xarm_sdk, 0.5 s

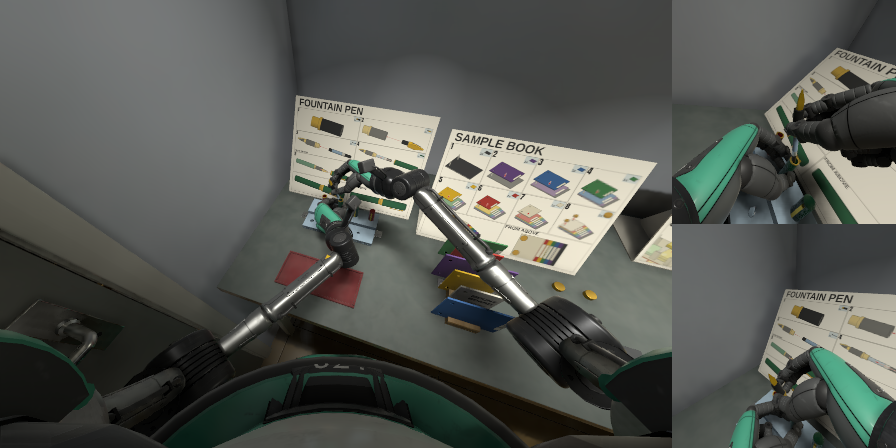R 545 13 140, 4 66 -75, 97 15 19, 6, tips 16 36 124, 24 57 125, 6 58 126, -10 43 56, -22 41 51. L 554 0 60, 77 -40 -50, -46 -89 0, 9, tips 15 -34 124, 24 -58 125, 6 -58 125, -10 -43 56, -22 -41 51. Base. Head 1 50. Camera 99 1 572, 60 1 -80, 2 -100 0
right.set_servo_cartesian([545.2, 12.9, 140.5, 165.7, -39.5, 108.0])
right.set_gripper_position(51)
right.move_thumb(15.8, 36.4, 124.2)
right.move_index(23.6, 56.7, 125.2)
right.move_middle(6.2, 57.5, 125.6)
right.move_ring(-10.0, 43.2, 55.8)
right.move_little(-21.7, 41.4, 51.3)
left.set_servo_cartesian([554.0, -0.4, 60.3, -179.6, -60.1, -27.6])
left.set_gripper_position(79)
left.move_thumb(14.5, -34.1, 124.2)
left.move_index(23.7, -58.1, 125.4)
left.move_middle(5.5, -57.9, 124.6)
left.move_ring(-10.0, -43.1, 55.9)
left.move_little(-21.8, -41.4, 50.9)
base.move(0.0, 0.0, 0.0)
head.move(1.0, 50.1)

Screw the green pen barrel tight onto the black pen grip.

right.set_servo_cartesian([554.0, -2.0, 143.2, 171.3, -55.8, 91.2])
right.set_gripper_position(0)
right.move_thumb(16.4, 49.3, 119.7)
right.move_index(22.6, 51.8, 123.6)
right.move_middle(5.6, 49.9, 122.0)
right.move_ring(-10.4, 42.7, 55.9)
right.move_little(-21.0, 40.7, 51.9)
left.set_servo_cartesian([554.3, -0.5, 60.1, -179.6, -60.1, -27.6])
left.set_gripper_position(0)
left.move_thumb(16.8, -49.1, 119.6)
left.move_index(21.6, -48.9, 121.9)
left.move_middle(5.3, -52.2, 122.0)
left.move_ring(-10.1, -43.4, 55.8)
left.move_little(-21.3, -41.2, 51.4)
base.move(0.1, 0.0, 0.0)
head.move(0.9, 50.1)
